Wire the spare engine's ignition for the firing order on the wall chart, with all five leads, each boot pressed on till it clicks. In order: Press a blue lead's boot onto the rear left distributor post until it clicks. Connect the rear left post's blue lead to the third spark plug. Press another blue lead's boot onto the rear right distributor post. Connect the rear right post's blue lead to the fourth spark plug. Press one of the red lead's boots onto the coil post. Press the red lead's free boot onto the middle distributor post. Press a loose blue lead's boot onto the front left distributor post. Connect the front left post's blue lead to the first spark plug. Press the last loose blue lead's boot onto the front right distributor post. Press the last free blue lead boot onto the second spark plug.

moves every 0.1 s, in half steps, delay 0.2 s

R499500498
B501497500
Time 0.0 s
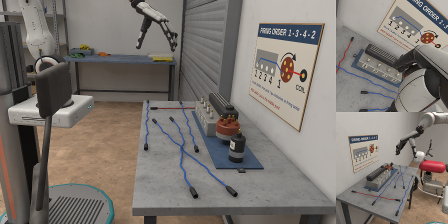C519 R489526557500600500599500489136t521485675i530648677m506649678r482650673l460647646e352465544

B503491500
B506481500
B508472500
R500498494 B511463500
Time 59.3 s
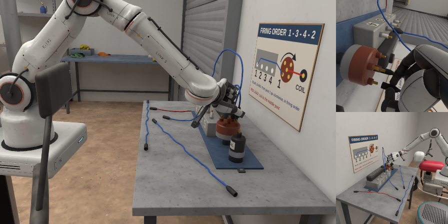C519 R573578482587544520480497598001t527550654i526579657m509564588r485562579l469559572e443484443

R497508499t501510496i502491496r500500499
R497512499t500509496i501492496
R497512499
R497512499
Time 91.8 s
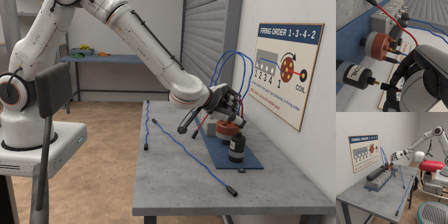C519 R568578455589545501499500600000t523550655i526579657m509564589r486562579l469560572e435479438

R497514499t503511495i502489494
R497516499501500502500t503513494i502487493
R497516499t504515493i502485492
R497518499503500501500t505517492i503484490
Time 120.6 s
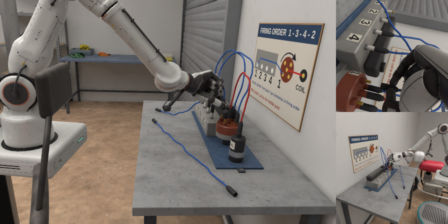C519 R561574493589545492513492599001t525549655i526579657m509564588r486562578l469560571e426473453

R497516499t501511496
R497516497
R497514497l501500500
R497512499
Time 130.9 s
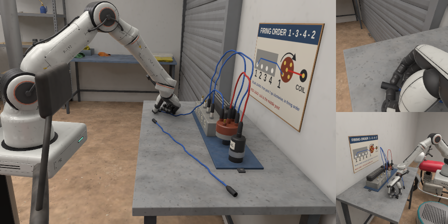C519 R494618587459585534565500576000t526550654i527580656m509562602r486557591l470556581e441496490

Rm500500496r500501496l500501497
Rm500500496r500501496l500501497
Rm500500496r500501496l500501497
Rm500500496r499501496l500501497
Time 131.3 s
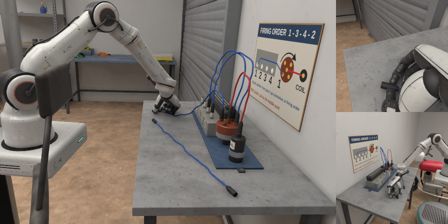C519 R494618587459585534565500576000t526550653i527580656m509562596r486557586l470558577e441496490

hold
Rm500502498r499502498l500501498
R497492499501498497500
R499476498502498495500
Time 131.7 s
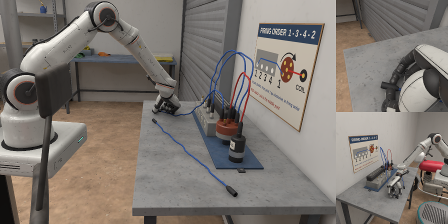C519 R494618587459585534565500576000t526550653i527580656m509562591r486558581l469559573e441496490

R505454496506496487500m500501499r500502499
R512438491509490475500t501514494i502486493m500501498
R519428488509486464500t500509496i500490495r500502498l500500499
R526428485510486455500t500510496i500489495
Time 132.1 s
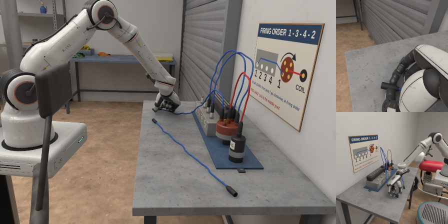C519 R494614587463586535563496577000t525550654i527580656m509564589r486560580l469560572e439494488

R533430485509486451500t501508497i501491496r500501499
R533438485506488450500t501511496i502489495m500499501l501500501
R536444483503490449500t502513494i503487493r500500501
R538450483501492448500t502515493i503485492
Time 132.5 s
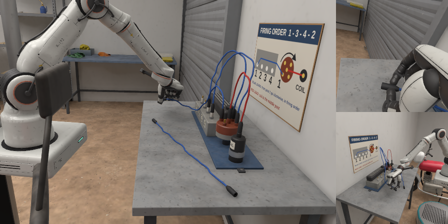C519 R502599584488591539550471582001t524550654i526580657m509565588r486562578l468560571e433485482

R541454484496494448500t502517492i503484491
R543458485494498447500t503519491i503482490
R543464485490500448500t503520490i503482489
R545466484486500448500
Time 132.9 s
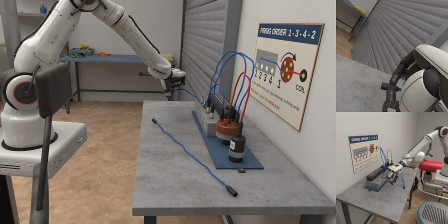C519 R513587581522589540529455584000t525550654i527580657m509564589r486562579l469560572e428480478

R548470485482502449500
R552472486479504448500
R557476486476504451500
R561482484471506454500
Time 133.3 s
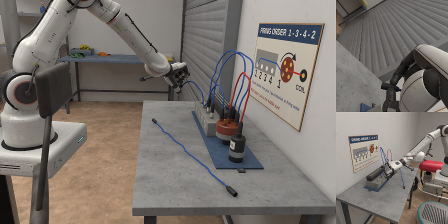C519 R525580578555577532512455589000t525550654i526579656m509564589r486562579l469560572e425478477

R564488487470506456500
R560496489469506461500
R555506491472506468500
R545514493477504475500
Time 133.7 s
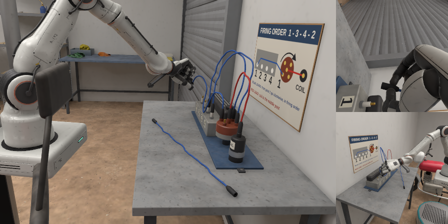C519 R540575574579559515503472596000t525550654i526579656m509564589r486562579l469560572e427480479

R535518495485504484500
R523516497494502491500
R510510498
R503502497499500498500t502519490i503483490
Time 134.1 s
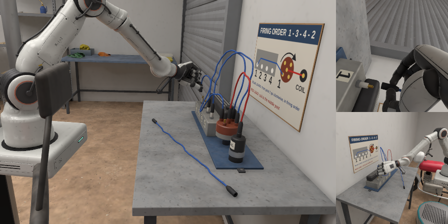C519 R552577572589545503503488599000t525550654i526579656m509564589r486562579l469560572e431485484

Rt502514493i503487493m500501499r499500499
Rt501510495i497491496l500500499
Ri493493497
Rt503509495i498493496l501500500
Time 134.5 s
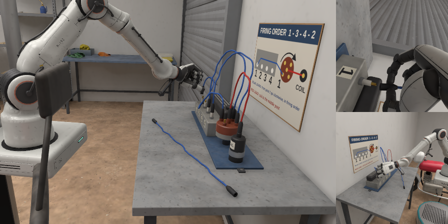C519 R553579572590544502503489599000t523550655i535577656m509564588r486562579l469560572e433486485

Rm500500501
hold
R499500498500500494500
R500504500499500487500
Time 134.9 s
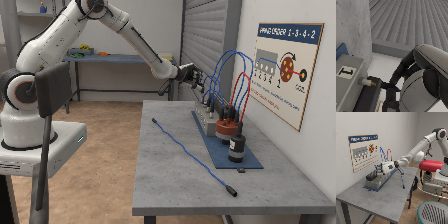C519 R553579572590544502503489599001t524550654i526580657m509565588r485561579l468560571e433486485

R499506498498500490500t502510496i502490495m500499500
R499504498500500494500t502509496i502491496
R499506498
R497512499t501509496
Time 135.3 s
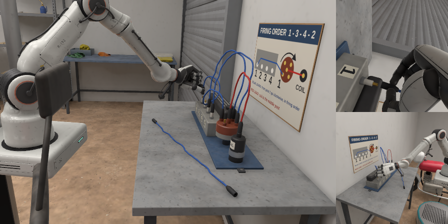C519 R554580572592539502502490599001t525550654i526580656m509564589r485561579l469560571e434487486

R497512499
R497512497
R499510498
R499508498t503512495i502490494
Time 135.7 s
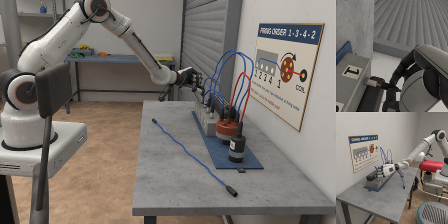C519 R554582572593537502502490599001t524550654i526580657m509564589r485561579l469560571e435489487

R499508496t503514494i502488493
R497510497503500501500t503516493i502486492
R499512496t503517492i502484491
R499512498503500501500t504519491i503482490
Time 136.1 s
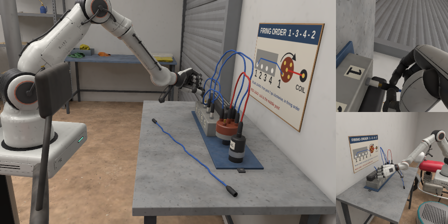C519 R554583572593537502502490599000t524550654i527579656m509564589r485561579l469560571e435489487

R499516498t505520490i504482489
R499518496503500501500
R499520496
R499520498
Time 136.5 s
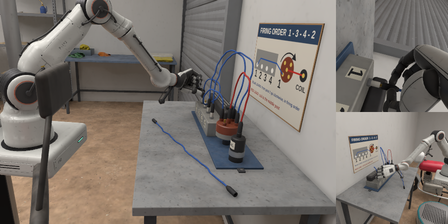C519 R554584572593537503502488599000t523550654i528579657m509564589r485561579l469560571e436490487

R499522498
R499516498
hold
hold
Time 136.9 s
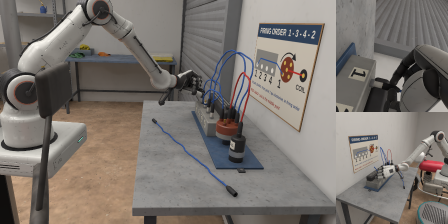C519 R554585572593537504501487599000t522550654i526579657m509564589r485561579l469560571e436491488

hold
R499506498t504513495i502488494
R497498499t501503499i501497499l500500501
R497496499t500499500i500501500l500500501
R499496498t500498500i500502500l501500500
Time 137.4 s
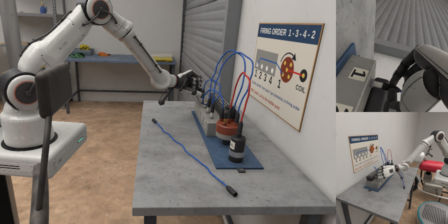C519 R554585572592538503502487599000t522550654i526579657m509564589r485561579l468560572e436491488

Rt500498500i499502500l501500500
Rt500498500i499503500
R499496498502500499500t501494501i499508500m500499504r500499502l500499502
Rt501495500m500498509r501495505l501497507
Rt502498500m500497510r500499507l501498504
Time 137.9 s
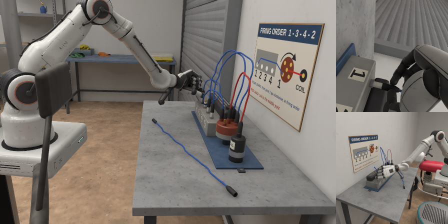C519 R554585572592538503502487599004t522547654i525582657m509564589r485562579l468560572e436490488

Rt501501500m499500509r500499505l501498507
Rt501501500m499501507r500499509l500500504
Rm500500503l500501504
R497496499m500500503r500499504l501500502
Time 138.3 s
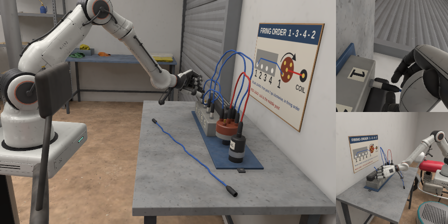C519 R554585572592538504502486599010t524544655i525589657m509561600r486559586l469557578e436490488

R499494496r500500502
Rl501499501
Rl501499501
Rl501499501
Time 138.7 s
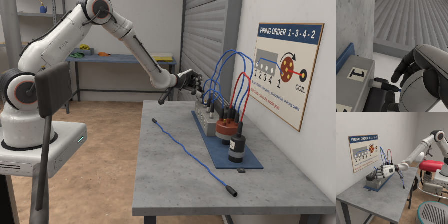C519 R554585572593538504502486599010t524544654i525590657m509561604r486557593l469557582e436490487

R497498499l501499502
R488494498t500497500i499502499
R471486499l500500501
R458474493504502505500i500502500
R455462486512506513500
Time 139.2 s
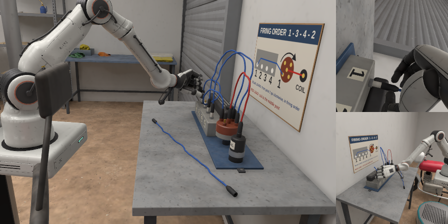C519 R553585572592538504502486599011t524543654i525590657m509561605r486557594l470555585e436490487

R465460482521510526500
R481468480532516541500
R490478480536520552500
R490484485533522556500
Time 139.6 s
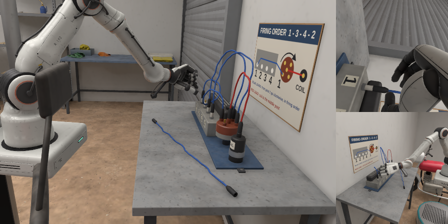C519 R544578569588547504507478597014t524541654i525592657m509562605r486557594l470555585e428483483

R484488487531524556500
R478490487527526556500
R474488484524530555500
R470486478520534556500
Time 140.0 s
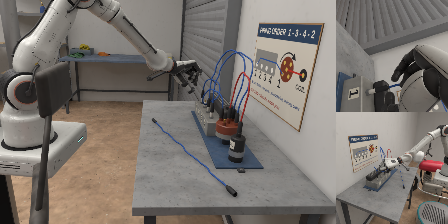C519 R541577567563577508535462586014t524541654i525592657m509562605r486557594l470555585e425478478

R468482468518536555500
R467476455513538553500
R470472437509542548500
R472468419505546545500
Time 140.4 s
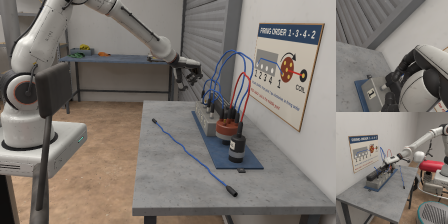C519 R533576563528595511569472566015t524541654i525592657m509562605r486557594l470555585e422475474

R477466404501548540500
R482466391497548536500
R488468380495548530500
R494472373494550524500
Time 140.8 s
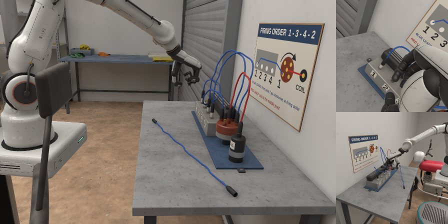C519 R525570546498599514593497536015t524541654i525592657m509562605r486557594l470555585e416471467

R500478371493550520500
R506482370491552516500
R510488369490554513500
R513494370489554511500
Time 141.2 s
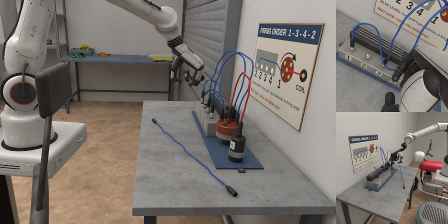C519 R523564520485597517599515499015t524541654i525592657m509562605r486557594l470555585e410468459

R515500371490554508500
R519504374491556504500
R520508378490558502500
R522512382489560500500
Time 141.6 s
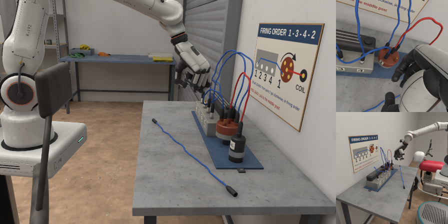C519 R526562492485597520588523458015t524541654i525592657m509562605r486557594l470555585e409467455

R525516384488560496500
R527522390489558494500
R529528394489560494500
R528532398488560492500
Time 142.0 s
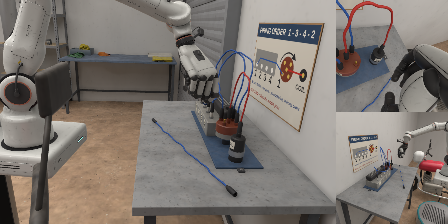C519 R531565467494598521560520422015t524541654i525592657m509562605r486557594l470555585e413468453

R530538404487560488500
R532544408486560486500
R532550412485560484500
R530556419486558480500
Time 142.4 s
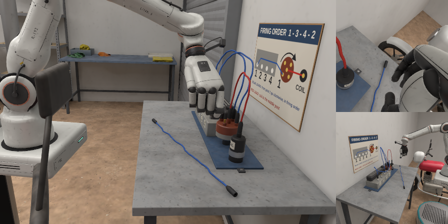C519 R538571444509599514520512403015t524541654i525592657m509562605r486557594l470555585e423472453

R530564425483556479500
R529574432482556477500
R528582441481554475500
R521588451481550475500
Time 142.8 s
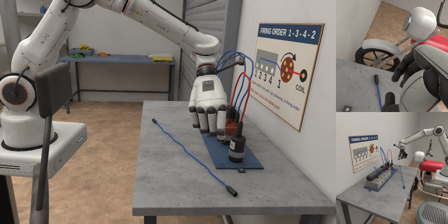C519 R546583426525597497476503403015t524541654i525592657m509562605r486557594l470555585e438480452

R515586462482544477500
R509578475486534480500
R503560486490522487500
R499542492494514491500
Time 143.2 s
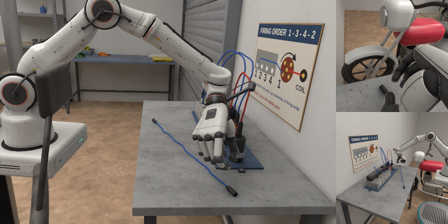C519 R551601413536589473441500419015t524541654i525592657m509562605r486557594l470555585e454495453

R498524494496506495500
hold
hold
R497498499
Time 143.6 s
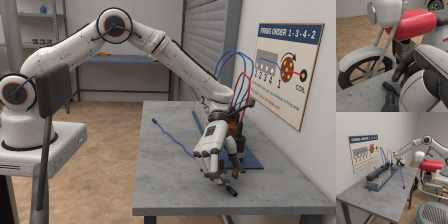C519 R552611411539585463431500427015t524541654i525592657m509562605r486557594l470555585e460503454

hold
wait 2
R500500500
hold
hold
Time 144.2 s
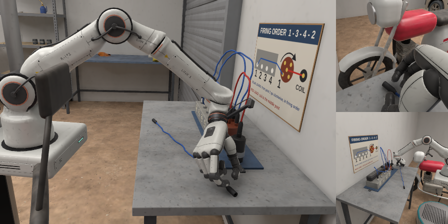C519 R552611411539585464432500427015t524541654i525592657m509562605r486557594l470555585e460503454

R497498499
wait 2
R496500495
R495502493
R496504491
R496504491
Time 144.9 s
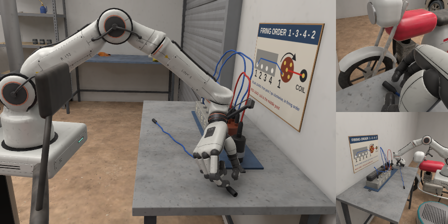C519 R552612411539585464432500427015t524541654i525592657m509562605r486557594l470555585e460503454

R494504490
R494504491
R494504491502498499500
R495504493
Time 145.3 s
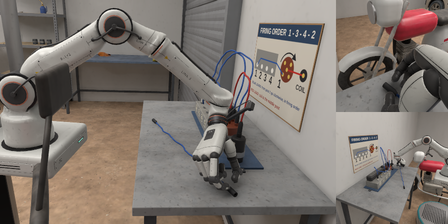C519 R551613409539585464432500427015t524541654i525592657m509562605r486557594l470555585e460503453

R496504495
R497508499
R499510498
R499510498
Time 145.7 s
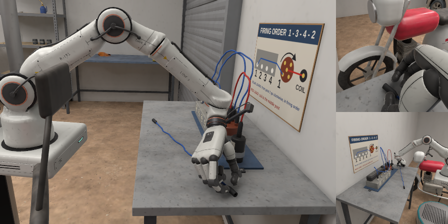C519 R551614407539585465432501426015t524541654i525592657m509562605r486557594l470555585e460502452

R497510499
R497508499
R497508499
R499508498
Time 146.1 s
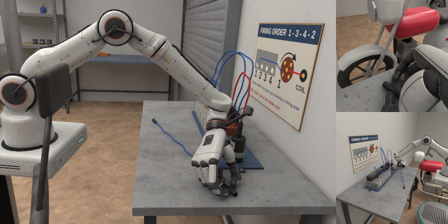C519 R551617407539585465432500426015t524541654i525592657m509562605r486557594l470555585e461504452

R498510501
R497498499
R497498499t500500501i499500501
hold
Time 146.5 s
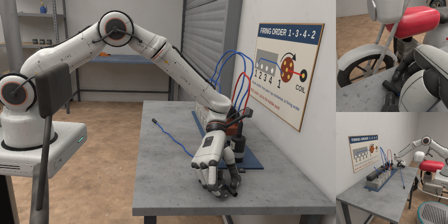C519 R551618407539585464432501426014t524541654i525592656m509562605r486557594l470555585e462505452

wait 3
Rt500502500i500498500
R498502501t500505500i501495500
R498504501
Ri500495500
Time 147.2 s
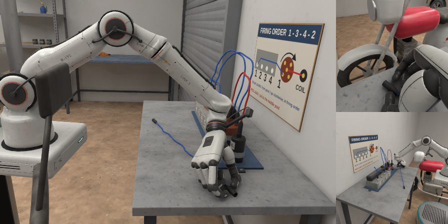C519 R551618407539585465432500426013t524542655i524592656m509562605r486557594l470555585e462504452

Rt499502500i500496500
R497504497i500496500
Rt499503500i500496500
R497504499t499500500i500499500
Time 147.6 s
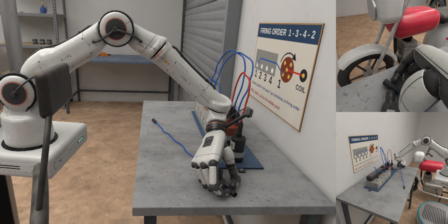C519 R551618408539585465432501426006t525546655i525586656m509561605r486557594l470555585e462505453

R497506499t500507497i501493497m500500498r500501497l500500497
Rt501515493i503486492m500500495r500500496l501500496
R497504499t501518492i503483491r500500496l501501496
Rt501515494m500500495r500500496l501501496
